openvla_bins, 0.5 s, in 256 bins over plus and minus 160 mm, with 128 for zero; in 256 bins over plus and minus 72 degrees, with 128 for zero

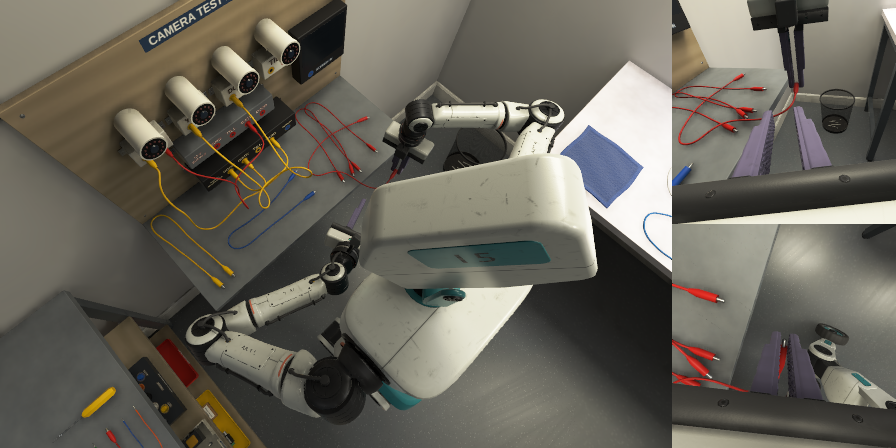R 190 -173 1129, -4 35 94, 83 53 -16, 10. L 91 -48 1026, 36 -68 63, 91 39 -10, 26. Base. Camera 1038, 4 -34 -94

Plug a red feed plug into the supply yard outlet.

82 172 98 130 122 111 1 141 103 149 128 128 128 52 128 128 128
